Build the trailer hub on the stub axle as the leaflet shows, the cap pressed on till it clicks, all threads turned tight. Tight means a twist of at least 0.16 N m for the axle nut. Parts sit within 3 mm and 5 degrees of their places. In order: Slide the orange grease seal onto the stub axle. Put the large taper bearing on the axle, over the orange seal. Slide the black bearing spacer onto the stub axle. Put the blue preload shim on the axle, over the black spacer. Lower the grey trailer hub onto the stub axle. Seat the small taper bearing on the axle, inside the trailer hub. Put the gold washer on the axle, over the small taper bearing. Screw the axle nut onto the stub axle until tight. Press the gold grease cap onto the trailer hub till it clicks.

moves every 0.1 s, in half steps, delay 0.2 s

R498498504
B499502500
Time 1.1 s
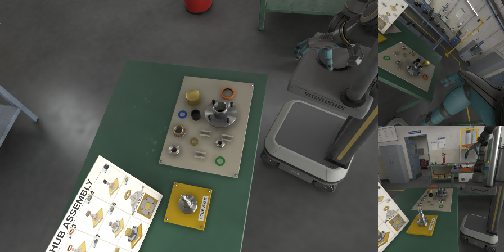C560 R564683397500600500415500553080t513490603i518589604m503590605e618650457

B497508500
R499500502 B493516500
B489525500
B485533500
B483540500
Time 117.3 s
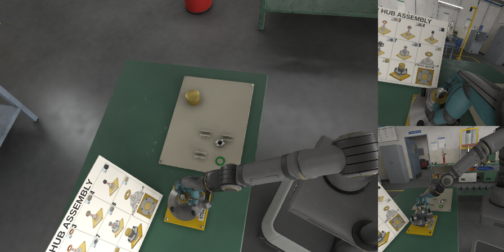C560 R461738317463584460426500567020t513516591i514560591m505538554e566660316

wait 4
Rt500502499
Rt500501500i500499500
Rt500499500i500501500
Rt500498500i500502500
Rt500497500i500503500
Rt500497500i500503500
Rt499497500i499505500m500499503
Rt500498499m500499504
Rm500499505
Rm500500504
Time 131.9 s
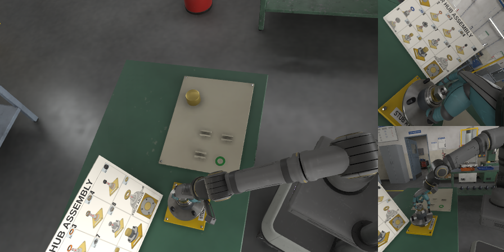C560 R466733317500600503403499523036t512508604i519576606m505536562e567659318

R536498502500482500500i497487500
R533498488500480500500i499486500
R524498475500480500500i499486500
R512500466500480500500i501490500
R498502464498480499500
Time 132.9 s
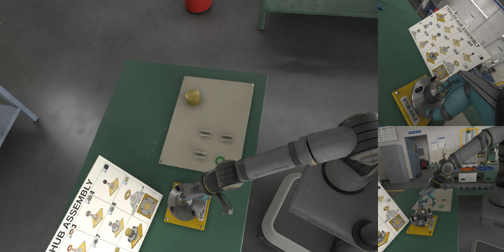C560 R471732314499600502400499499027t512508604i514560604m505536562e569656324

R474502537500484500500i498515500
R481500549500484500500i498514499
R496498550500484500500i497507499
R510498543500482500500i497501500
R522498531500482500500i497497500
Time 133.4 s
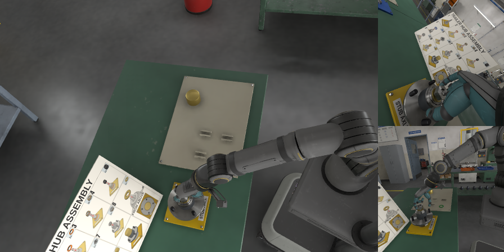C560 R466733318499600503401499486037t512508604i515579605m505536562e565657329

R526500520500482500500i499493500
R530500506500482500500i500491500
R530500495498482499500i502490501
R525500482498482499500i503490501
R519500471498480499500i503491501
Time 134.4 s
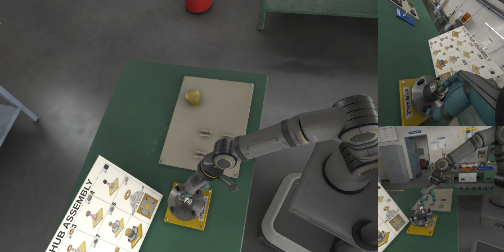C560 R472732319498600502407499463028t512508604i514561605m505536562e567655334

R462502517500482500500i499513500
R465500531500482500500i497513500
R473500543500484500500i496511499
R487500547500484500500
R501500544500484500500i497498500
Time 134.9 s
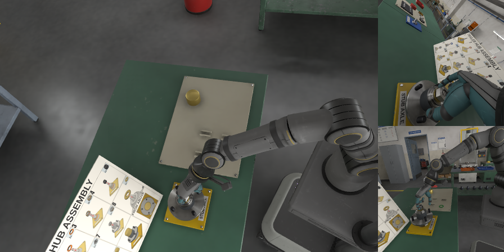C560 R466733319498600502413500450036t512508604i516576605m505536562e561659337

R514500534500484500500i497494501
R522500525499482502500i498491501
R527500514500482500500i500489501
R530500500500482500500i502489501
R530500487500482500500i502490501
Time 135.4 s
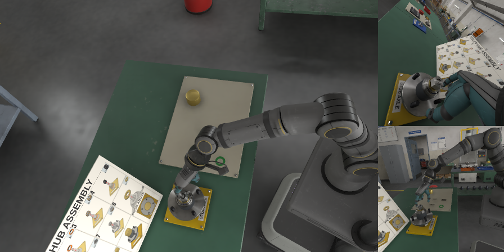C560 R466733326498600502419499441037t512508604i510578605m505536562e561659340

R524502473498480499500i502493500
R510502467500480500500i502498500
R496502468499480497500i502503500
R482502475501480498500i502506500
R471502481501482498500i501510501
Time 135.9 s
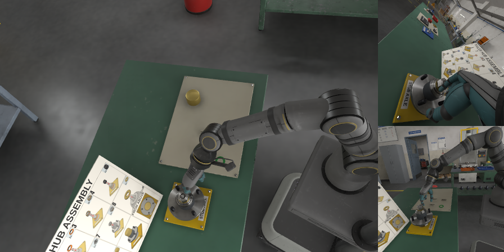C560 R471733323497600501427499432028t512508604i513561605m505536562e562658341

R464502493500482500500i500513501
R458502506500484500500i499516501
R458502523500484500500i498517500
R459502535500486500500i496511499
R462500527500490500500
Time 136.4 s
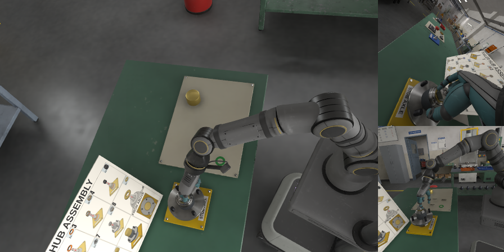C560 R466733320498600501437499422034t512508604i517572606m505536562e555663342

R466498509i497497500e467526497
R483498480i498494500e483512484
R503500458i499493500
R512500462
R512500477
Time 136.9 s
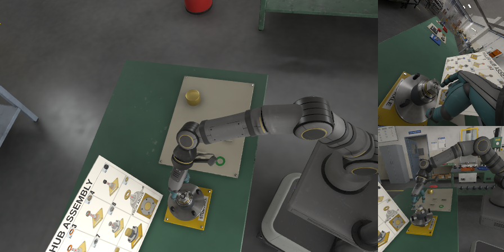C560 R460733322498600501442499419035t512508604i512575605m505536562e550667341

hold
hold
hold
hold
hold
hold
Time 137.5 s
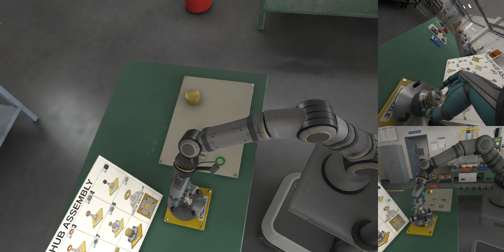C560 R461733318498600501441499419033t512508604i512571605m505536562e551666340

hold
R499498502499476497500t500505500i500493500
R499498502498454495500t500510500i500487500
R499500502498436495500t500511500i500487500
R501500503499432497500t501510500i501489500
R501500503498450499500t500509500i501491500
Rt500501500i501500500
Rt500512497i502485496m500500499
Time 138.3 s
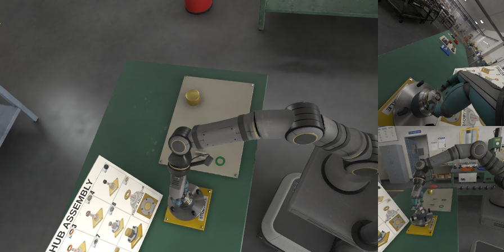C560 R461733317500600500470500404016t513519604i512558605m505536562e542675343

R503500503500496500500t502528489i505471487m500500497
Rt504537482i507462479
Rm500500497
R501498503t504537482i508461478m500500497
hold
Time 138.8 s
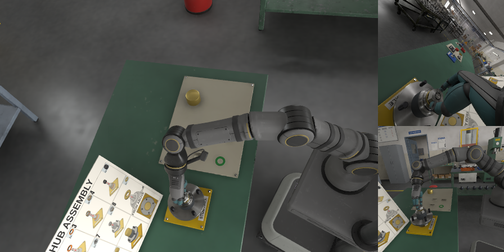C560 R461733317500600499479500402013t513521604i513557605m505536559e541676343

Rt504537481m500500497
hold
R501498503500510500500
R501498503500528500500m500500498
R501498503500544500500
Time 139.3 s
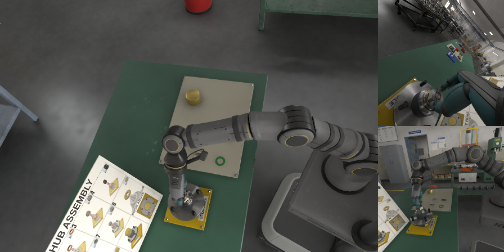C560 R461733317500600499478500402012t513522604i512557605m505536555e541676343

R501498503500554500500
R501498503500558500500m500501499
R500498500500560500500
R500498500500560500500
R499498502500560500500
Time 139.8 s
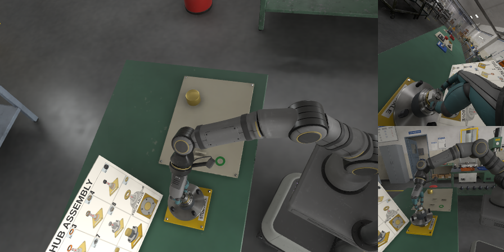C560 R461733318500600499446500416013t513522604i513557605m505537553e549668341

R499498502500558500500
R499498502500558500500
R499498502500558500500
R499498502500560500500
R499498502500560500500
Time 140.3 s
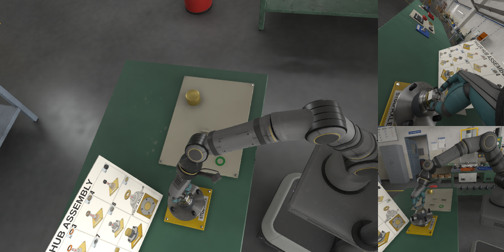C560 R461733318500600499417500444013t512521604i513557605m505537553e555662337

R499498502500560500500
R499498502500560500500
R499498502500560500500
R499498502500560500500
R499498502500560500500
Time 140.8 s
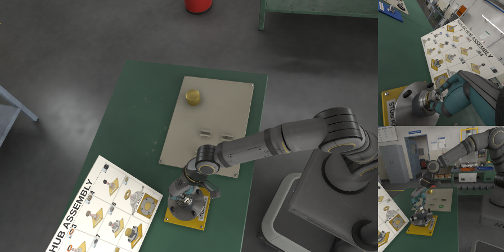C560 R461733318500600499402500481013t512521604i513556605m505537553e560660329

R499498502501560498500e510512430
R499498502503560499500
R499498502503560499500
R499498502502560501500
R499498502502560501500
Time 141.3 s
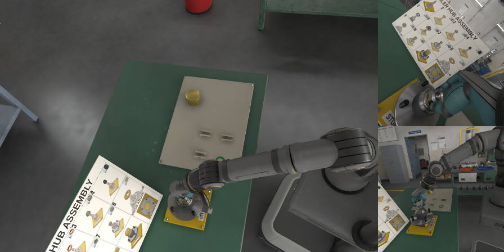C560 R461733318501600499402501522013t511521604i513556605m505537553e562662316

R498498504502560501500t508539481
R498498504500560500500
R498498504500560500500
R499498502500560500500
R499498502501560498500
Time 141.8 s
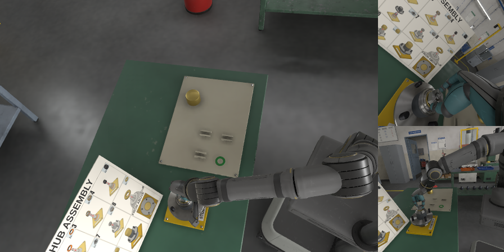C560 R461733318500600499419500559014t511520604i513556605m505537553e561668306

R499498502501560498500
R499498502501560498500
R498498504501560498500
R498498504500560500500
R498498504500560500500
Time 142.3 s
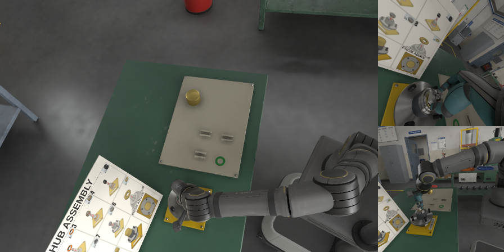C560 R461733318500600499449500586014t511520604i513556605m505537553e555677300

R498498504500560500500
R498500504501550498500
R498500504501532498500t510539480i508463479
hold
hold
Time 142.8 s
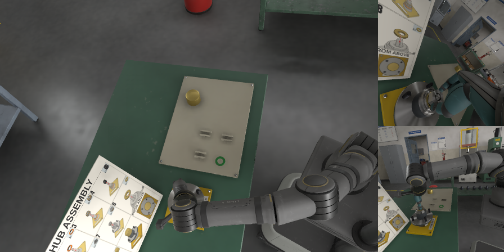C560 R461733318499600500483500599014t510520604i513556605m505537553e547686301

hold
hold
R499500502500500500500
hold
hold
hold
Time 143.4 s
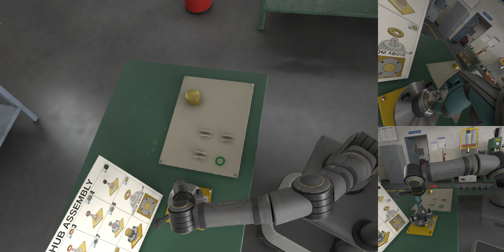C560 R462733318499600500485500599014t511520604i512556605m505537553e547687301

Rt505526491i504476490
Rt501505499i501496499
Rt500499500i497501500
Rt503498500i493502499
Rt502498500i497501500
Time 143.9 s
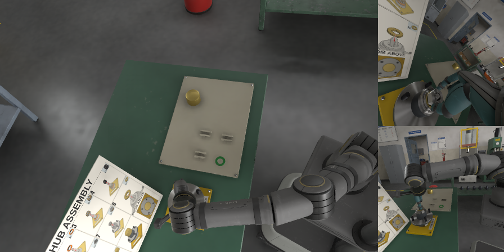C560 R461733317499600500485499599016t509519604i515558606m505537553e547687301

Rt502498500i499502500
Rt502493500i500507500m500499503
Rt502492500i500509500m500500505
Rt501495500i500506500m500500505
Rt500499500i500502500m500500505
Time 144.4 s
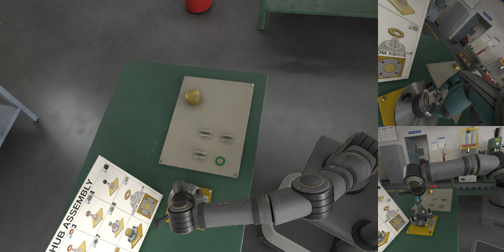C560 R461733318499600500485500599026t512512604i512565605m505537556e546687301

Rt500501500m500500504
Rm500500503
Rm500500502
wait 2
R498498504498460499500
R498498504500420500500
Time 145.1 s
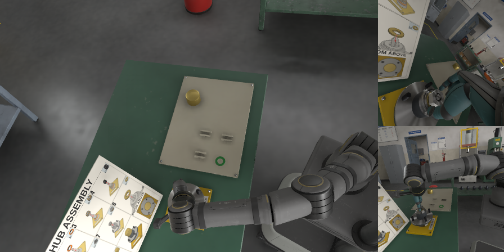C560 R461734318500600500485500599028t512512604i512567605m505537562e546687301

R499496502500386500500
R502498501500372500500
R502500501500368500500
R502502501500368500500
R503502499499368502500
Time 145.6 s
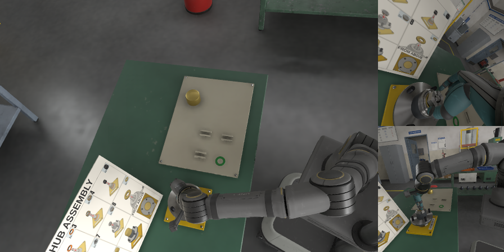C560 R461733318501600499433501574028t512512604i512567605m505537562e559671304

R500498500501374503500
R499492502500408504500
R497490503500446504500
hold
hold
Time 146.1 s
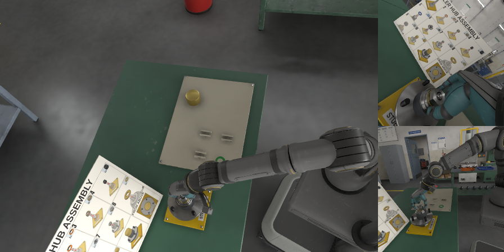C560 R461734318501600500400501503028t512512604i512567605m505537562e561660323

hold
hold
hold
Rt500506500i500494500
Rt500511500i500489500
Rt500512500i500488500
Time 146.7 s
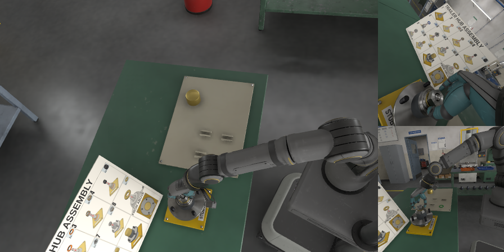C560 R461734318500600500400500497027t512512604i512567605m505537562e561660324

Rt500502500i500494500
Rt501510498i502491497m500500499
Rt503526491i505476490m500500497
Rt503530489i505474488
Rt503524492i501480492m500500497
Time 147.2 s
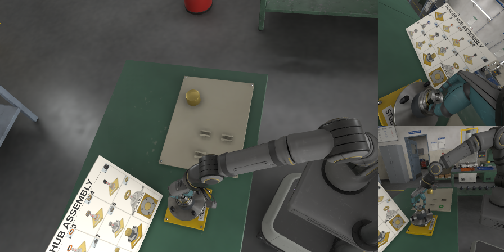C560 R461734318500600500400500497016t513518605i513556605m505537561e561660324

Rt505527490i499476489m500500497
Rt505520494i501483494
Rt506519495i498484494m500500497
Rt508522493i497480492
Rt508517495i500486495m500500498
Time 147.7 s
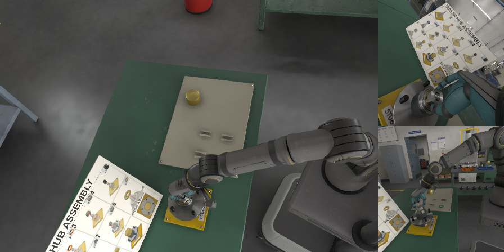C560 R461734318500600500400500497014t509520604i517556605m506537557e561660324

Rm500500498
Rt505521494i501482494
Rt504526491i503479491m500501498
Rt504529489i504475489
Rt505533486i505472486
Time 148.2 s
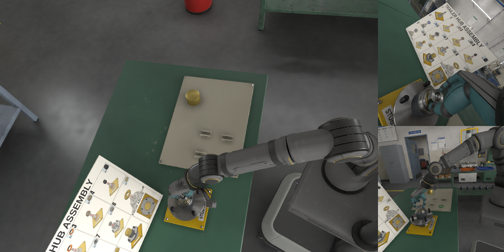C560 R461734318500600500400500497015t514519604i513556605m506537554e561660324

R500498500500504500500t505538482i505467482
R500498500500518500500
R500498500500536500500
R500498500499550502500
R500498500499556502500
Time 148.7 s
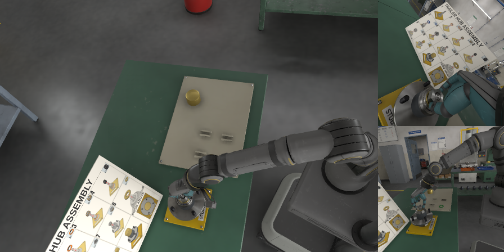C560 R461734318500600500400500501014t514520604i513556604m506538552e561660322

R500496500499558502500
R499496502500560500500
R497498501500560500500
R497498501500560500500e492540438
R497498501501560503500
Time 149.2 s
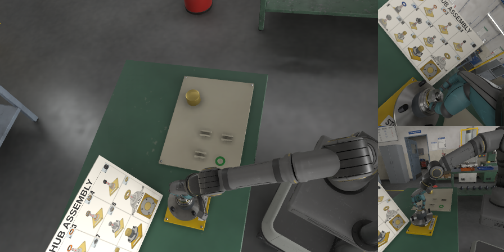C560 R461734318501600500407501538014t513520604i513556604m506538552e561664311

R497498501502560501500
R497496501502560501500
R497498501500560500500
R497498501499560502500
R499498502499560502500
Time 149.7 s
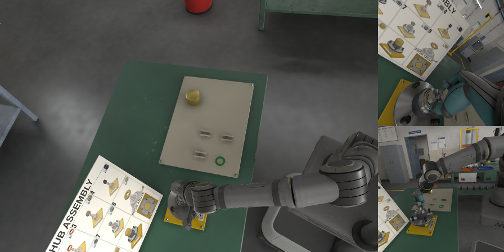C560 R461734318501600500430500571014t512520604i513556604m506538552e558673302

R499498502502560501500
R499498502500560500500
R498498504500560500500
R498498504500558500500
R498498504500542500500
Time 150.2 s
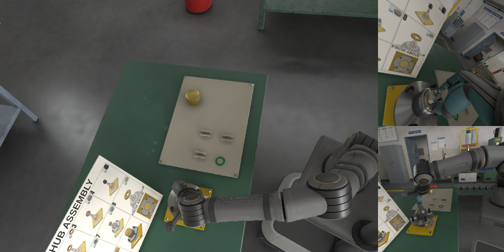C560 R462734318500600500463500593014t511520604i513556604m506538552e551682300

hold
R498498504500510500500
Rt510537482
hold
hold
